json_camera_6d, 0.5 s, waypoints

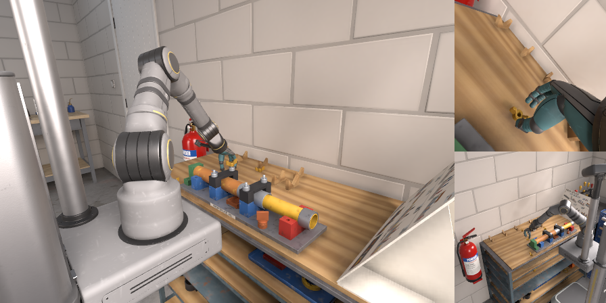R 1 77 1021, 3 96 28, 70 -22 68, 34, tips 13 16 105, 18 62 105, 4 63 105. Base. Camera 411, -4 -96 -28
{"arm": {"position": [0.001, 0.077, 1.021], "rotation": [-0.718, -0.171, 0.675, 0.695, -0.224, 0.683], "gripper": 0.034, "thumb": [0.013, 0.016, 0.105], "index": [0.018, 0.062, 0.105], "middle": [0.004, 0.063, 0.105]}, "base": [0.000, 0.000, 0.000]}

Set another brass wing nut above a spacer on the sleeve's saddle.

{"arm": {"position": [0.002, 0.100, 1.028], "rotation": [-0.719, -0.172, 0.674, 0.695, -0.225, 0.683], "gripper": 0.034, "thumb": [0.013, 0.016, 0.105], "index": [0.018, 0.063, 0.105], "middle": [0.004, 0.063, 0.105]}, "base": [0.000, 0.000, 0.000]}
